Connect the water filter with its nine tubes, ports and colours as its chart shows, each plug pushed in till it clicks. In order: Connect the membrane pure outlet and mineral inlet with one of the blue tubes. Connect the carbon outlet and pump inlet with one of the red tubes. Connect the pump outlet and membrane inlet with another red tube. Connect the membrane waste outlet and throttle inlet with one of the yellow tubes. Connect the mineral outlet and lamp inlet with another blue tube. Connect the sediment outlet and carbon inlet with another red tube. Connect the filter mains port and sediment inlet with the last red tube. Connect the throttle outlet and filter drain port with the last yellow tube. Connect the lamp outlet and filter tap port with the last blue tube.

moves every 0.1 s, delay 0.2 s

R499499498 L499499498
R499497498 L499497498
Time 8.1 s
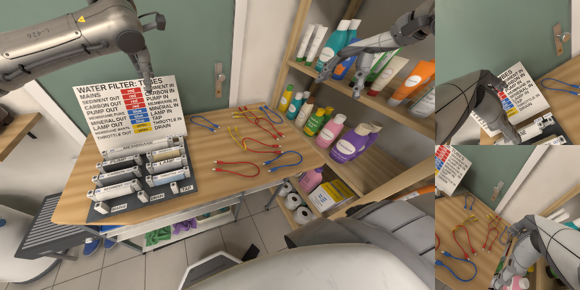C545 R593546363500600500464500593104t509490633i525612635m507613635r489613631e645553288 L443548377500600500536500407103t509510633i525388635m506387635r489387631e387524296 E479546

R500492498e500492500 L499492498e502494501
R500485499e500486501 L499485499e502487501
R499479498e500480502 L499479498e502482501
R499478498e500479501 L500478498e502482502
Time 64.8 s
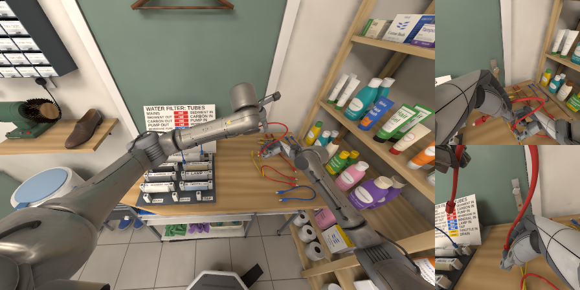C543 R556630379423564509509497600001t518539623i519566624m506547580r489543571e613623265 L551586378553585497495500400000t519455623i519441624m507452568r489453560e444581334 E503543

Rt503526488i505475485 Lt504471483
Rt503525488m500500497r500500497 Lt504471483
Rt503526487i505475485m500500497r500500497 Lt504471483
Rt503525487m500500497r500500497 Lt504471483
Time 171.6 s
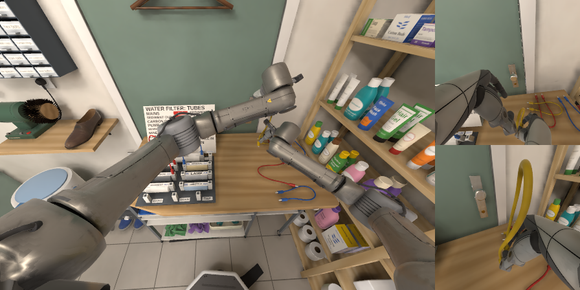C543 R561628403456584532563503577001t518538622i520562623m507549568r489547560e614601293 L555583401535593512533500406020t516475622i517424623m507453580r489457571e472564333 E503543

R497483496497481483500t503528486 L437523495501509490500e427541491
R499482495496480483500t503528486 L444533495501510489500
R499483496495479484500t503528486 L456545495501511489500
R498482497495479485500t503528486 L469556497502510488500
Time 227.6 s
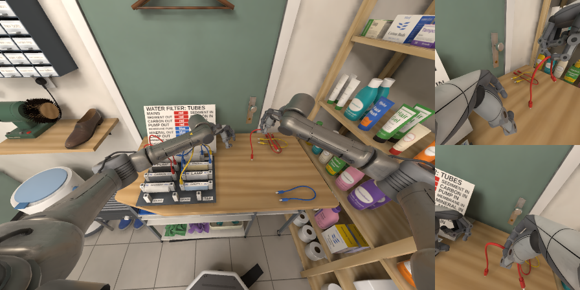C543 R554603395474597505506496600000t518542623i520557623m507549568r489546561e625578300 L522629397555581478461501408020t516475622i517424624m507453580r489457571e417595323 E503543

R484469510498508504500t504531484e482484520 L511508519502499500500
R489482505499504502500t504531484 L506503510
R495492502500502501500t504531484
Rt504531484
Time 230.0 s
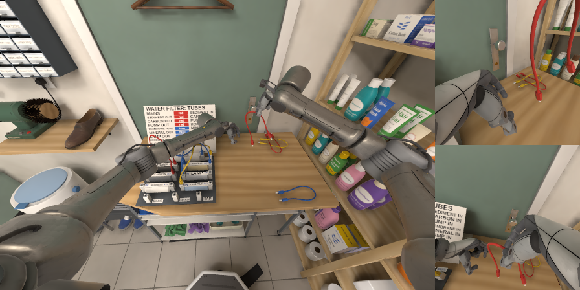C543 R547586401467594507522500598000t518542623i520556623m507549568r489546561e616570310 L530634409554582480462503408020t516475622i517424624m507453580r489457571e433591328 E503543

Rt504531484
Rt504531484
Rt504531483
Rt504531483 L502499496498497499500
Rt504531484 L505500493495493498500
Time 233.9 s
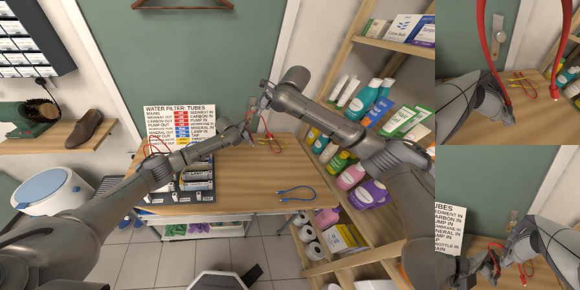C543 R547586401467594507522500598000t518542623i520556623m507549568r489546561e616570310 L549632401567571480490481402000t518462622i519438623m507453572r489456564e447598325 E503543

Rt498487499i498516500m500497509r500497508 Lt503473487m500499498
Rt497483500i496519501m500499509r500499506 Lt503473487m500499498r500498499
Rt497482501i497518502m500500503r500499505 Lt503473487m500498499
Rt499492501i499507501m500501503 Lt503473487
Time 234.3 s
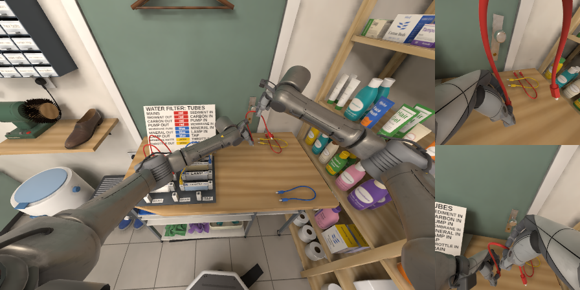C543 R547586401467594507522500598003t517536621i519566622m507546575r489544567e616570310 L549632401567571480490481402001t518462622i519438623m507453569r489455561e447598325 E503543

Rt500499500i500501500 Lt503473487
Ri500498500r500500501 Lt503473487
Lt503473487
Lt503473487
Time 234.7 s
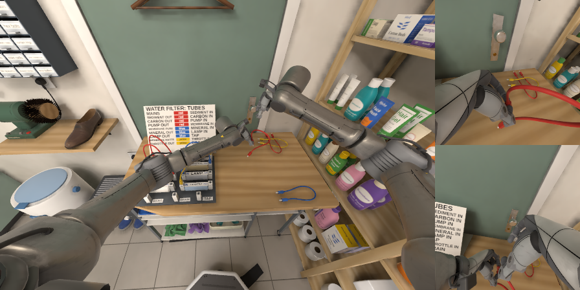C543 R547586401467594507522500598020t516525622i517577624m507547580r489543571e616570310 L549632401567571480490481402001t518462622i519439623m507451568r489453560e447598325 E503543

Lt503473487
Lt503473487
Lt503473487
Lt503473486
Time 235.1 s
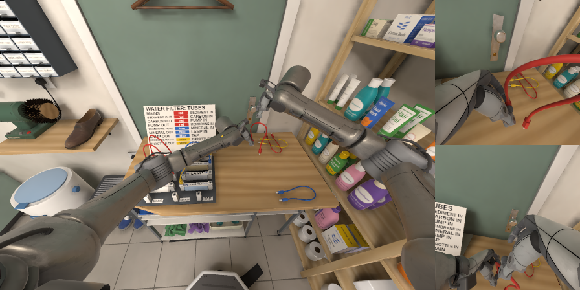C543 R547586401467594507522500598020t516526622i517576624m507547580r489544571e616570310 L549632401567571480490481402001t518462622i519439623m507451568r489453560e447598325 E503543

R502494498 Lt503473486
R507488499 L499498499t503473486
R523491502500497503500 L499495499501500502500t503473487
R543499507500495506500 L499491500502500504500t503473487
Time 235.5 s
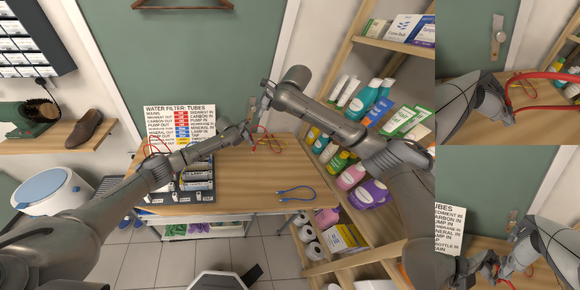C543 R548585401467594507522500598020t516526622i517576624m507547580r489544571e616569310 L549632401567571480490481402001t518462622i519438623m507451568r489453560e447598325 E503543

R556507510500493507500 L501484501503502509500t503473486
R560512511500493508500 L502478503505503513500t503473486
R557520511501493509500 L502474503506503516500t503473486
R552527510501492510500 L501473503506504517500t503473486
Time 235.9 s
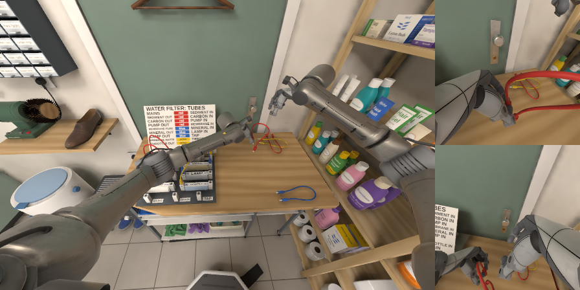C543 R566586405459591504514502599020t516526622i517576624m507547580r489544571e623568304 L549628402560578481490484402001t518462622i519439623m507451568r489453560e448594327 E503543

R541538508501492510500 L501472504505504518500t503473486
R530549506502492511500 L501473504505504518500t503473486
R516557503502492510500 L502476503505504516500t503473486
R505560501502493509500 L502479502504503513500t503473486
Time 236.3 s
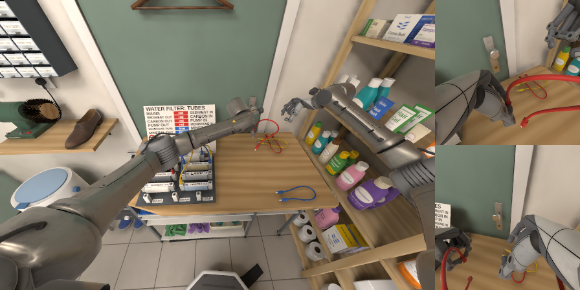C543 R585599409446584498501503600020t516526622i517576624m507547580r489544571e628573298 L549618405538591486489490401001t518462622i519439623m507451568r489453560e453582332 E503543

R497557500502494508500 L500484501503502509500t503473486e516478504
R493554498502495508500 L499489500502502506500t503473486
R493541498502497506500 L498494499501501504500t503473486
R495528498501498503500 Lt503473486
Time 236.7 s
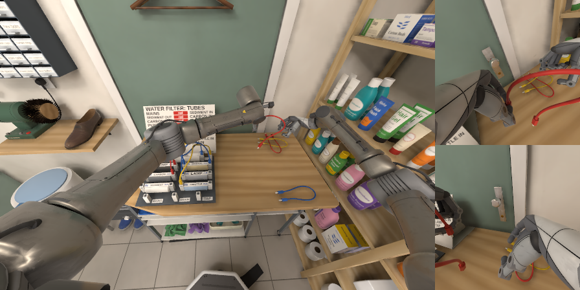C543 R587624410435575494490499600020t516526622i517576624m507547580r489544571e621585298 L549611406522597490486493401001t518462622i519439623m507451568r489453560e460571334 E503543

R498513498501499501500 Lt503473486
R498503498 Lt503473486
Lt503473486
Lt503473486
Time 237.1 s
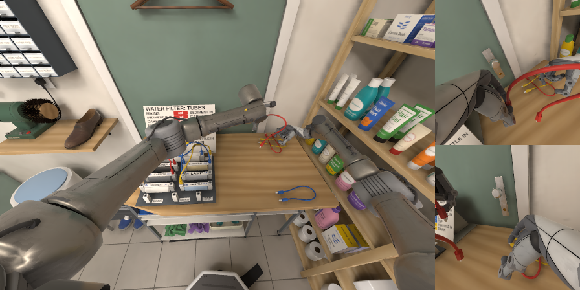C543 R586635409431572493488497599020t516526622i517576624m507547580r489544571e615591300 L549610406519598490486493401001t518462622i519438623m507451568r489453560e461569335 E503543

Lt503473486
Lt503473486
Lt503473486
R499497498 Lt503473486
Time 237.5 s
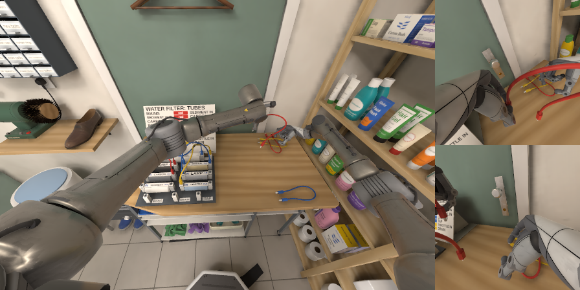C543 R586635409431572494488497599020t516526622i517576624m507547580r489544571e615591300 L549610406519598490486493401001t518462622i519439623m507451568r489453560e461569335 E503543

Lt503473486
Lt503473486
Lt503473486
Lt503473486
R496498498500498500500 Lt503473486
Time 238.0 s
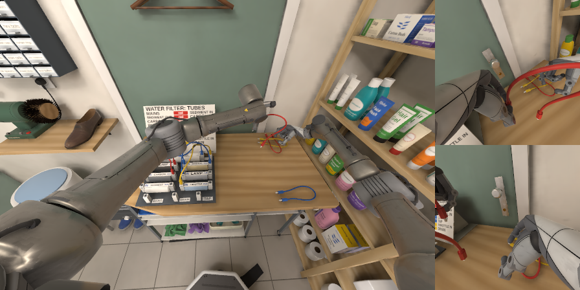C543 R586634409431572494488497599020t516526622i517576624m507547580r489544571e615591300 L549610406519598490486493401001t518462622i519438623m507451568r489453560e461569335 E503543

R491498496501494500500 Lt503472486
R484498493503489500500 Lt502472486
R478499490504483501500 Lt502473486
R472498488504480501500 Lt502473486
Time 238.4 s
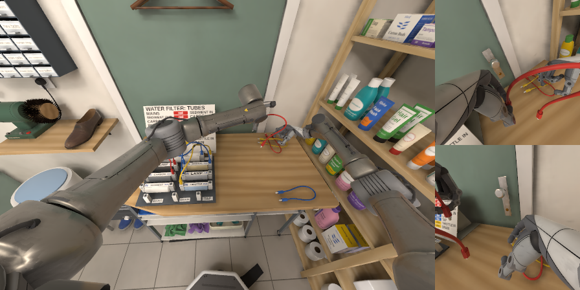C543 R584634409432572490482496598020t516526622i517576624m507547580r489544571e614590301 L549610406519598490486493401001t518462622i519438623m507451568r489453560e461569335 E503543

R467495485504480502500 L498498499500500499500t502472486
R466494482503483502500e487496510 Lt502472486
R470492482502490501500 Lt502472486
R477492485501496500500 Lt502473486
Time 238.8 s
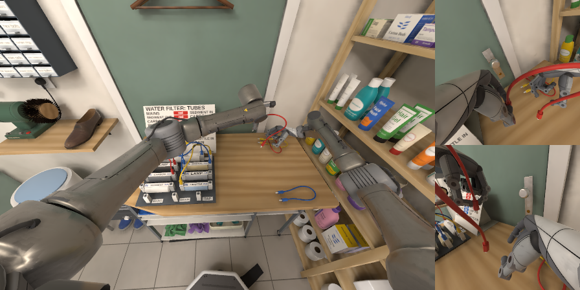C543 R572634403434572477457490589020t516526622i517576624m507547580r489544571e608589306 L549610406520598490486493401001t518462622i519438623m507451568r489453560e461569335 E503543

R484493488 Lt502473486
R490495493 Lt502472486
Lt502472486
R498499498 Lt502472486
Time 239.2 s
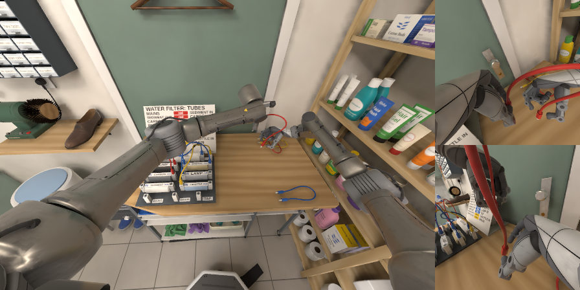C543 R564632398436572474451488586020t516526622i517576624m507547580r489544571e610592303 L549610406520598490486493401001t518462622i519438623m507451568r489453560e461569335 E503543

Lt502472486
L499499498t502472486
R499498498 Lt502472486
Lt502472486
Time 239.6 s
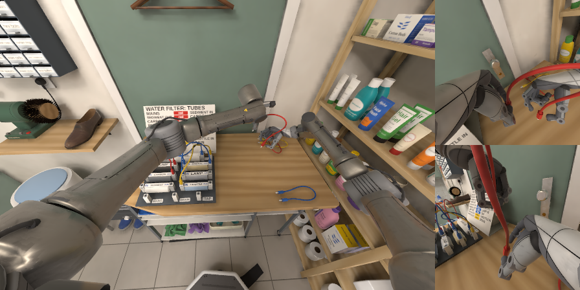C543 R563632398436572473451488587020t516526622i517576624m507547580r489544571e611593302 L549610406520598490486493401001t518462622i519438623m507451568r489453560e461569335 E503543

Lt502472486
R499499498 Lt502472486
Lt502472486
Lt502472486
Lt502472486
Lt502472486i505524485
Rt500501500i500499500 Lt502472486
Rt501504500i501495500 Lt502473486
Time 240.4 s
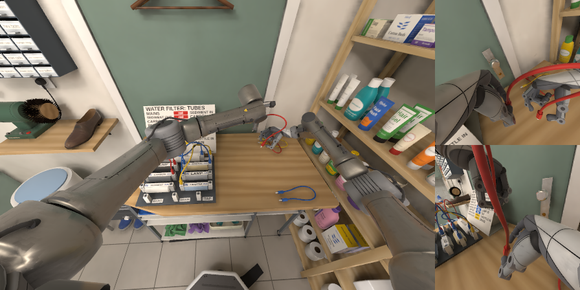C543 R563632398436572473451488587020t516526622i517576624m507547580r489544571e611593302 L549610406520598490486493401001t518462622i519438623m507451568r489453560e461569335 E503543

Rt501505500 Lt503473486
Rt501505500i501495500 Lt503473486
Rt501504500i501495500 Lt503473487
Rt501504500i500495500 Lt503473487
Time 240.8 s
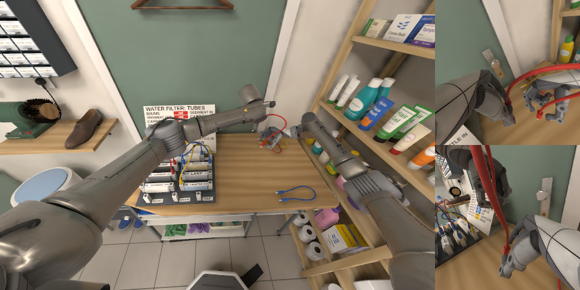C543 R563632398436572473451488587013t516530622i518571624m507547580r489544571e611593302 L549610406520598490486493401001t518462622i519438623m507451568r489453560e461569335 E503543

Rt501504500i500495500 Lt503473486
Rt501504500i500495500 Lt503473486
Rt501504500i501495500 Lt503473486
Rt501504500i501495500 Lt503473486
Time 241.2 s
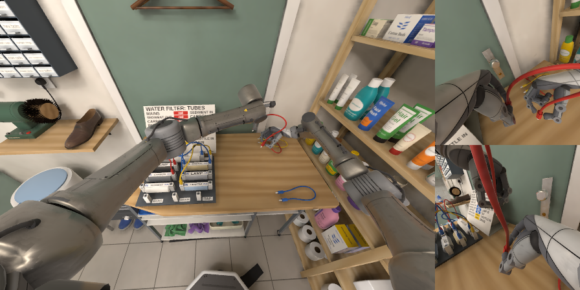C543 R563632398436572473451488587006t517534622i518566624m507547580r489544571e611593302 L549610406520598490486493401001t518462622i519438623m507451568r489453560e461569335 E503543

Rt500503499i500497498 Lt503473486
Rt501513495i502487492m500500498r500500498 Lt503473486
Rt502522490i504478486m500500496r500500497 Lt503473486
Rt503526488i506476484r500500497 Lt503473486
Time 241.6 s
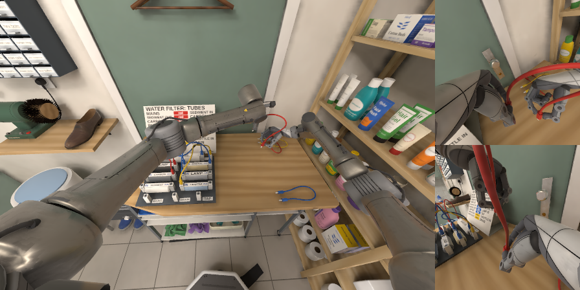C543 R563632398436572473451488587002t517536622i519563625m507547580r489544571e611593302 L549610406520598490486493401001t518462622i519438623m507451568r489453560e461569335 E503543

Rt503526488i505476485m500500497r500500497 Lt503473486
Rt503526488m500500497r500500497 Lt503473486
Rt503526488m500500497r500500497 Lt503473486
Rt503526488m500500497r500500497 Lt503473486
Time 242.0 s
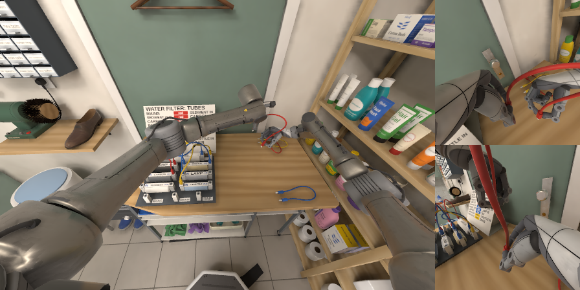C543 R563632398436572473451488587001t518538622i519562623m507547576r489544568e611593302 L549610406520598490486493401001t518462622i519438623m507451568r489453560e461569335 E503543

Rt503526488m500500497r500501497 Lt503473486
Rt503526488m500500497r500501497 Lt503473486
R498498498t503526488m500500497 L498498498t503473486
R492489495t503526488m500501498r500501498 L488491495t503473486
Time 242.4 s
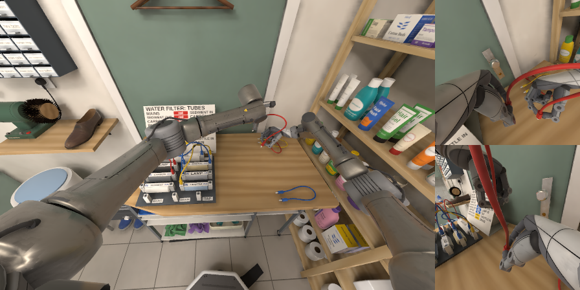C543 R563632398436572473451488587000t518538622i519562623m507547572r489544564e611593302 L549610406520598490486493401001t518462622i519438623m507451568r489453560e461569335 E503543

R483478492500500498500t503526488m500501498 L475481491500499499500t503473486
R473463488500499497500t503526488m500501499r500501499 L458471486500498497500t503473486
R464452485500499496500t503526488r500501499 L445465482500497496500t503473486
R458449482501499496500t503526488 L436467480500497496500t503473486e437499500
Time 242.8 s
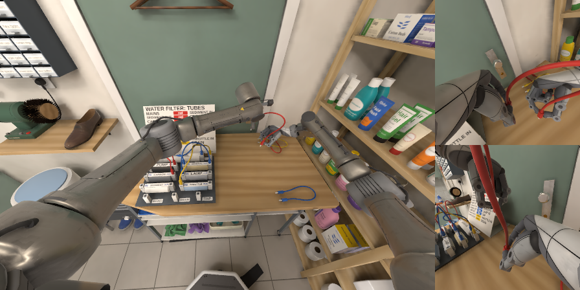C543 R560628396436572473451489587001t518538622i519562623m507548568r489545561e613592301 L545606404520598491486494401001t518462622i519438623m507451568r489453560e454569335 E503543

R454453480501499496500t503526488 L434473479499498497500t503473486
R450462478500499496500t503526487 L432482478499498497500t503473486
R446471477500500496500t503526487 L431491478499497497500t503473486
R442481476501500496500t503526487 L430496477499497497500t503473486
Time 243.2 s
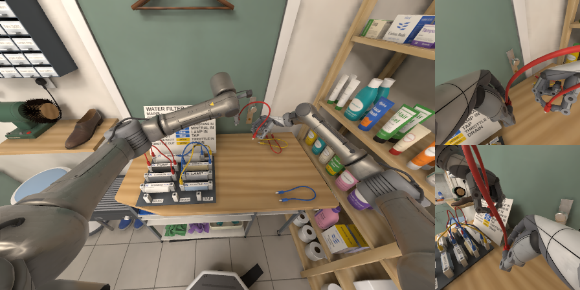C543 R544609390442577473449491586001t518538622i519562623m507548568r489546560e618588300 L521594397526596493490496401001t518462622i519438623m507451568r489453560e429571336 E503543

R439489474501499496500t503526488 L429498477499498497500t503473486e435506471
R437495473500499496500t503526488 L428500477499498497500t503473486e435502466
R437498472500499496500t503526487 L429500477499498497500t503473486
R438499473501499497500t503526487 L430500477499498497500t503473486
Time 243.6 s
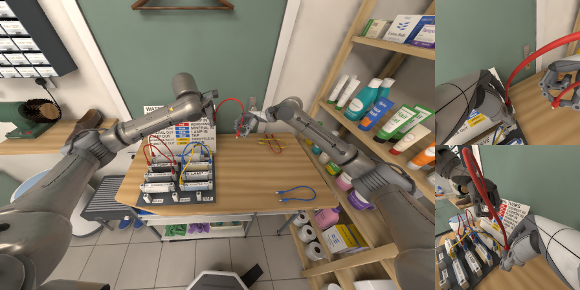C543 R521600380447581474449494586001t518538622i519562623m507548568r489546560e614586304 L493591388531595495494497400001t518462622i519438623m507451568r489453560e401575326 E503543

R439499473501499497500t503526487 L430499477499498496500t503473486
R440498473501499496500t503526488 L430500476499497496500t503473486
R440498473501500496500t503526488 L430500476499497497500t503473486
R440498473501500496500t503526487 L431500477499498497500t503473486
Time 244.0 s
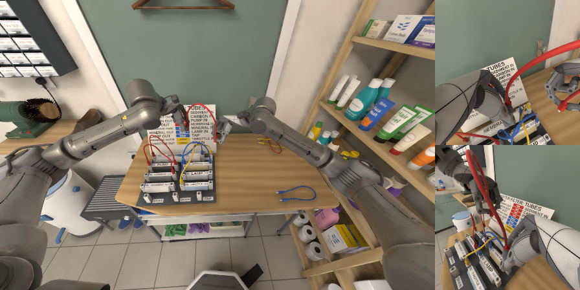C543 R495600369452584473447497585001t518538622i519562623m507548568r489546560e601589312 L464591379537593496497497400001t518462622i519438623m507451568r489453560e375574307 E503543

R440499473501499496500t503526487 L431500477499498497500t503473486
R441502474501499496500t503526487 L432504477499497497500t503473486
R442506474501500496500t503526488e449499510 L436511478499497497500t503473486
R450520477500500497500t503526488e455505503 L448527482499498497500t503473486
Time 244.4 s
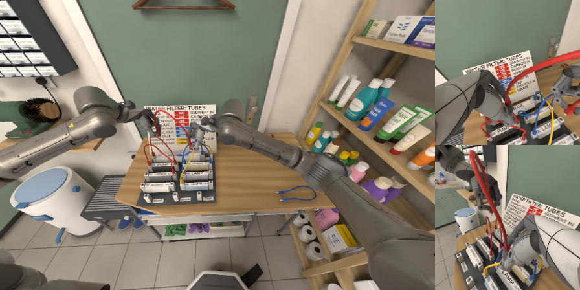C543 R470600359458587474447500585001t518538622i519562623m507548568r489546560e582590319 L435591370542591497501497400001t518462622i519438623m507451568r489453560e356566281 E503543

R459534481500500498500t503526487 L461545486500499498500t503473486
R475548488501500499500t503526487 L477558492500499499500t503473486
R489557494t503526487 L490564496t503473486
R498557497t503526487 L498562498t503473486
